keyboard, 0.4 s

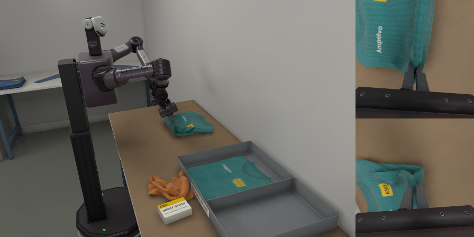R -67 749 1636, 27 96 9, -91 28 -30, 7. L -134 747 1842, 27 96 9, -91 29 -30, 5. Base. Camera 1645, -2 40 92, 100 5 0

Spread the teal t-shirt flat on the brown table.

R> a28 f26 s9 j1 x1 L> a28 f27 s10 j1 x5
